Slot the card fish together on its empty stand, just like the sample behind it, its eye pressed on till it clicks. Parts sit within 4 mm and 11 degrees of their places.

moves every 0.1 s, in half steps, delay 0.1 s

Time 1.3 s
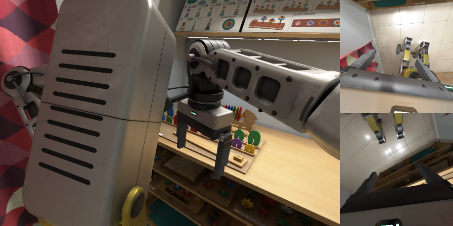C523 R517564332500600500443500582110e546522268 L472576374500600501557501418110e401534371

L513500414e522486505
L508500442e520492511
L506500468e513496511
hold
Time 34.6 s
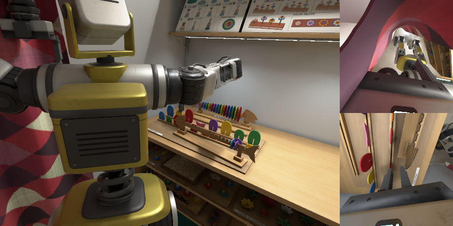C523 R516599493500600499460500408020e561528435 L400526387500600501598500522110e357481330

R430552587502538501500
R444554568502526501500
R464550545502514501500
R486536523502506501500
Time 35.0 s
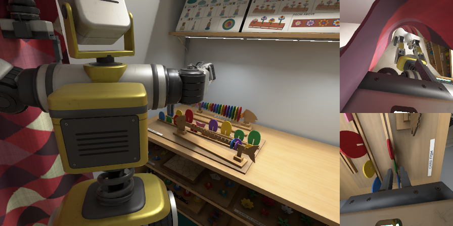C523 R502610509500600499439499421020e538536448 L400526387500600501598500522110e357481330

R498520508
R502508501501500498500
R502502501
hold
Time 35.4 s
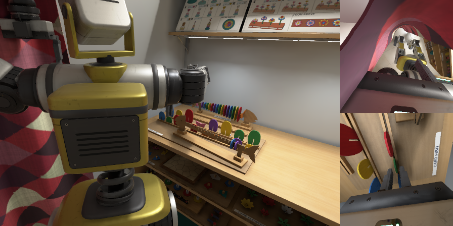C523 R501614511500600500438500422020e533539450 L400526387500600501598500522110e357481330

hold
R502514501
R504524501
R502522501
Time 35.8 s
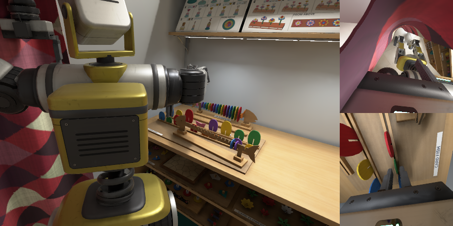C523 R501616511500600500438500422020e532540450 L400526387500600501598500522110e357481330

R500514500500500500480
hold
R500502500
hold
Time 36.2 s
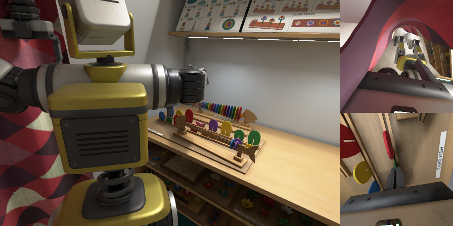C523 R501619511500600500438500422003e531542450 L400526387500600501598500522110e357481330

R501496498
R501470498
R500442500
R499426502500496500500
R503426497500488500500
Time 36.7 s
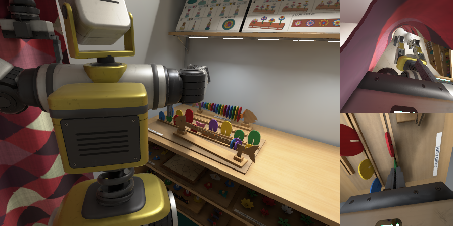C523 R502612511500600500438500422003e533538449 L400526387500600501598500522110e357481330

R514436482499478502500
R529448463499468502500
R552458437500460500500
R572466414498454499500
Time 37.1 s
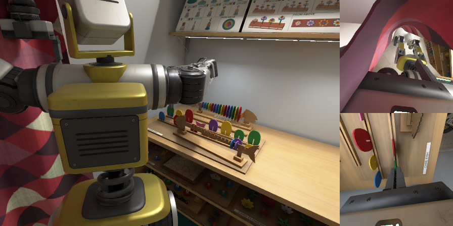C523 R505598507500600500451500413003e542531447 L400526387500600500598500522110e357481330

R580472402498452499500e608480428
R581478400498452499500e601488417
R581484400498452499500e593502408
R581488400498452499500e582510403
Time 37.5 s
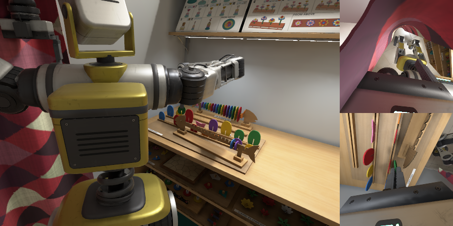C523 R521592487500600501484501401003e565526431 L400526387500600500598500522110e357481330

R583492401498452499500
R583494401498450499500
R583496401498450499500
R583498401498452499500
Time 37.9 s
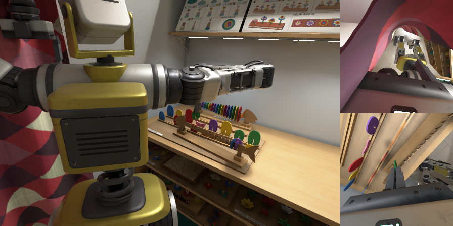C523 R539589466500600501521501402003e582530408 L400526387500600500598500522110e357481330

R581502400498452499500
R581504400498452499500e511544369
R580504402498456499500
R576506407500464500500
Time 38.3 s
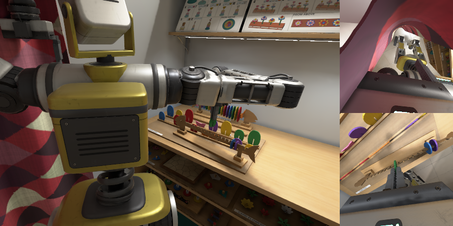C523 R556589444500600500554500416003e588538379 L400526387500600500598500522110e357481330

R562508425498474499500
R541508450498484499500
R520512477
R506514494501498498500
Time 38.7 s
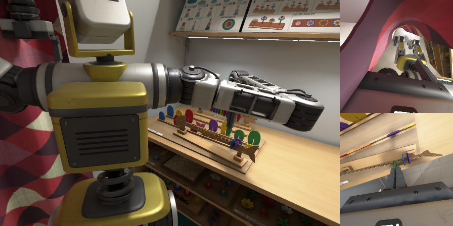C523 R569591428500600500571500429003e585543358 L400526387500600500598500522110e357480330

R502512501
R500508500e499506502
hold
hold
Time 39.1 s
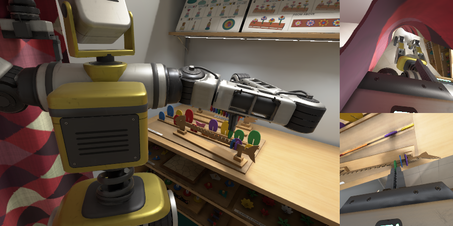C523 R570593427500600500571500430003e584544356 L400526387500600501598500522110e357481330

hold
hold
R497508501
R497516503
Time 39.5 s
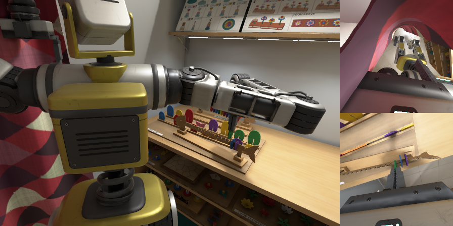C523 R570593427500600500571500430003e584544356 L400526387500600501598500522110e357481330

R499520504
R499524502
R500530500
R501534498
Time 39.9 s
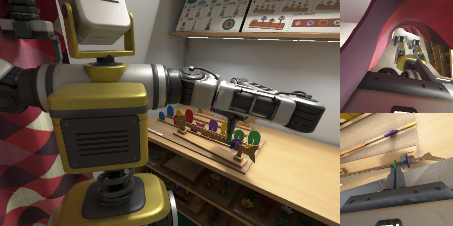C523 R570598428500600500571500430003e585543357 L400526387500600501598500522110e357481330

R502528501e499508497
R500522500
R500516500
R500514500
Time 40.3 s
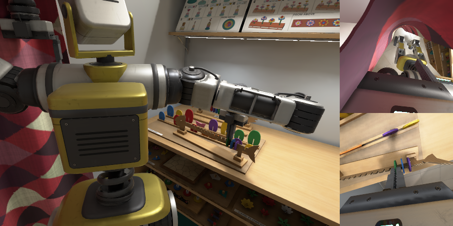C523 R570604427500600500571500430003e584544357 L400526387500600501598500522110e357481330

hold
hold
hold
R500502500499500502510
R500502500499500502506
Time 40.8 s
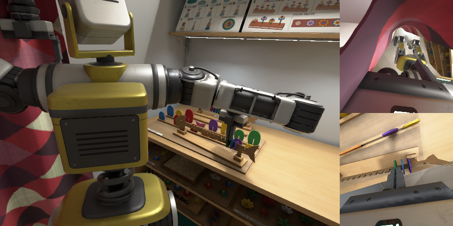C523 R570605427500600500571500430003e584544357 L400526387500600501598500522110e357481330

hold
hold
R498496499
R500480500
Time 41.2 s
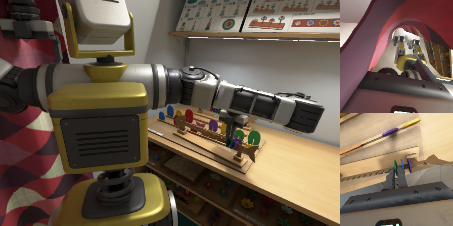C523 R570605427500600500571500430009e584544357 L400526387500600501598500522110e357481330

R502466501500504500500
R512472502500524500500
R526486504500548500511e499506497
R548500509500570500500e499510504
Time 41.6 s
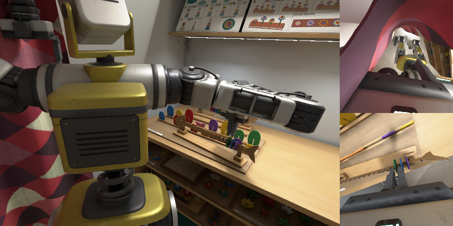C523 R572600428500600500562500421010e584544357 L400526387500600501598500522110e357481330

R563512514500584500500e501510511
R568520516500588500500e502508513
R569526514500590500500e503504516
R569530514500590500500e503506516
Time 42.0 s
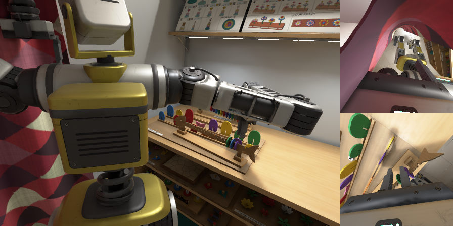C523 R585603431499600500504500400020e585546358 L400526387500600501598500522110e357481330

R567534513499588497500e504508520
R553534511499576497500e503508522
R535534507501560498500
R518526504503534499500
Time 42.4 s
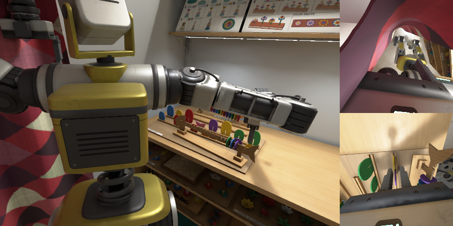C523 R598610433500600500446499416020e585547362 L400526387500600501598500522110e357481330

R506516500500512500500
R500508500
hold
hold
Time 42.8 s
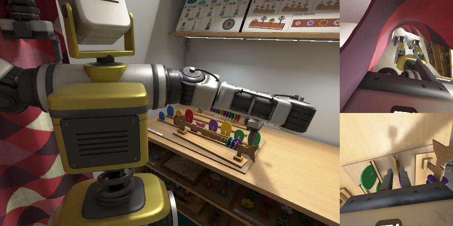C523 R599613433500600500437500422020e586547364 L400526387500600501598500522110e357481330

hold
R498514499
R498526499
R500524500
R500516500500500500480
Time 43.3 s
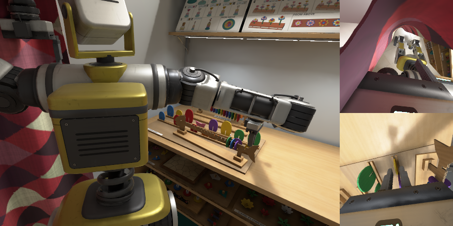C523 R599616433500600500438500422020e586547364 L400526387500600501598500522110e357481330

hold
R500502500
hold
R500496500
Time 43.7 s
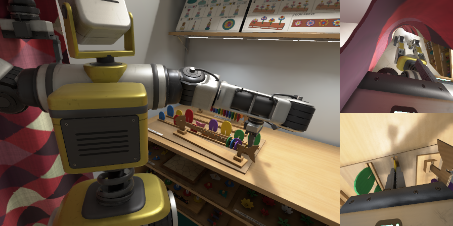C523 R599618433500600500438500422003e586547365 L400526387500600501598500522110e357481330

R500470500e498504493
R498442499500496500500e497502489
R485428499500474500500e498496487
R470428496500450500500e499490489
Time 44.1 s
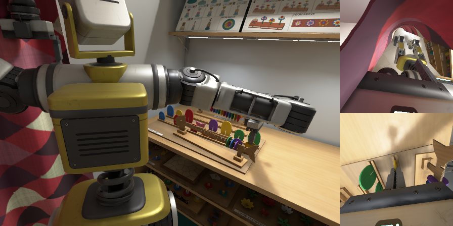C523 R599612433500600500438500421003e585548363 L400526387500600501598500522110e357481330

R449432496500430500500e499490489
R432438495500418500500e499492489
R425444492500412500500e499494496
R423452492497410501500e502492501
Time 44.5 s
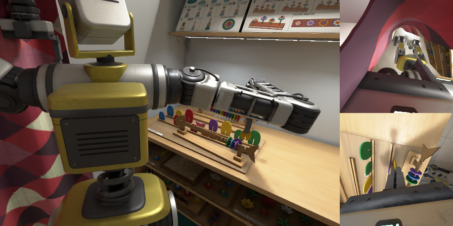C523 R588597433500600501483501401003e585546360 L400526387500600500598500522110e357481330

R422464494497410501500e503494503
R427478493499412502500e502496507
R443496494499424502500e502496507
R461514496500440500500e501498503
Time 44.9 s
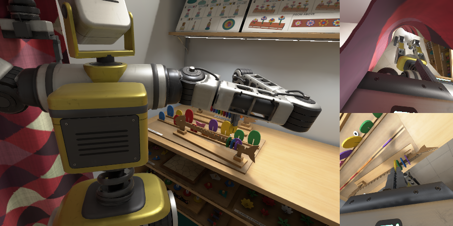C523 R572589431500600500549500413003e585544361 L400526387500600500598500522110e357481330

R479520500500466500500
R494516500
R500512500
R502508501500500500500
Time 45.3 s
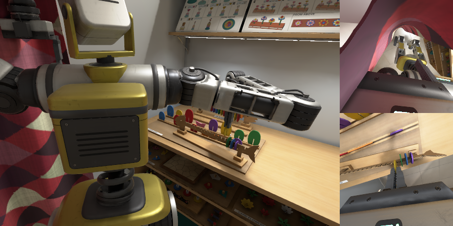C523 R566592430500600500571500430003e586544362 L400526387500600501598500522110e357481330

hold
hold
hold
R500508500
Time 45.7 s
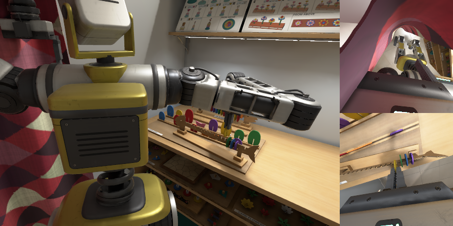C523 R567593430500600500572500430003e586544361 L400526387500600501598500522110e357481330

R499518502
R499522502
R500524500
R501532498
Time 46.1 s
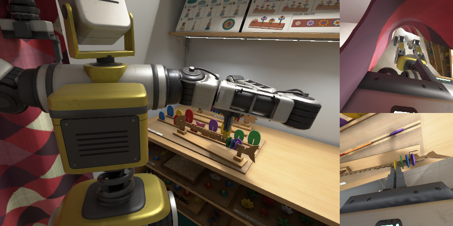C523 R566596431500600500571500430003e586543362 L400526387500600501598500522110e357481330

R500538500e499506496
R500532500
R500524500
R500516500
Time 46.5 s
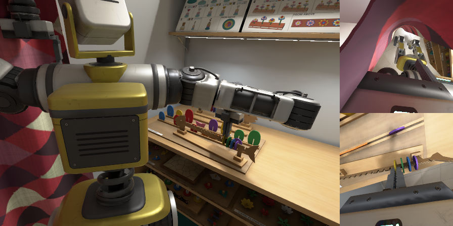C523 R566603431500600500571500430003e586544361 L400526387500600501598500522110e357481330

R499510502
R500506500
hold
hold
hold
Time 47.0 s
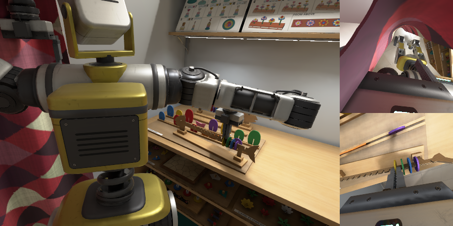C523 R566605431500600500571500430003e586544362 L400526387500600501598500522110e357481330

R500504500500500500510
R500504500500500500506
hold
hold
R500486500
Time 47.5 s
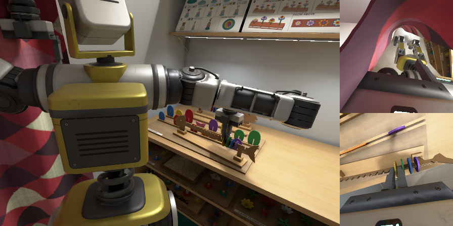C523 R566606431501600500571499430009e586544362 L400526387500600501598500522110e357481330

R500466500
R497460510499504502500
R491470529500512500500
R483486560500526500511e511492569
